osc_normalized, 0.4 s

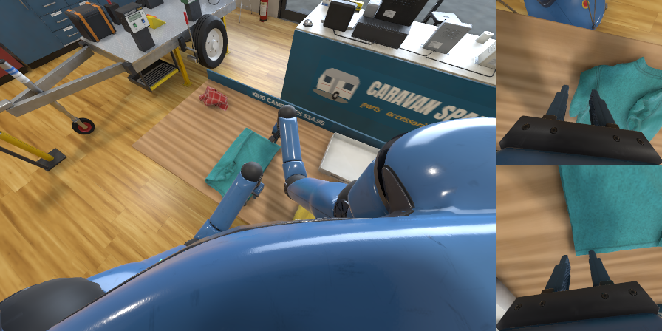R 551 -351 63, 4 -5 -100, 76 65 0, 36. L 325 -110 64, 0 0 -100, 77 64 0, 40. Base. Head -18 62. Camera 91 -20 807, 45 -14 -88, -31 -95 0

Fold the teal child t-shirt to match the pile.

[0.001, -0.001, -0.034, 0.000, 0.000, 0.000, 0.23, 0.001, -0.001, -0.034, 0.000, 0.000, 0.000, 0.15, 0.000, 0.000, 0.000, 0.000, 0.000]
